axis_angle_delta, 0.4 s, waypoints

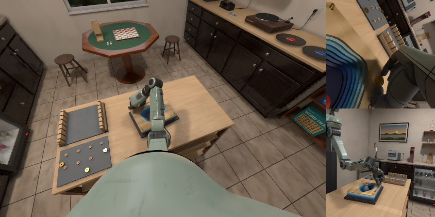R 681 98 65, 32 16 -93, -34 94 4, 16, tips 22 31 129, 23 81 131, 8 52 89, -13 48 80. Base. Camera 103 -11 796, 59 -9 -80, -15 -99 0

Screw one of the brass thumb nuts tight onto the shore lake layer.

position: -0.2 0.1 -0.4; rotation: -0.10 0.18 0.98 19.2; gripper: 1.6; thumb: 0.0 0.0 0.0; index: 0.0 0.0 0.0; middle: 0.0 0.0 0.0; ring: 0.0 0.0 -0.1
base: 0.0 0.0 0.0
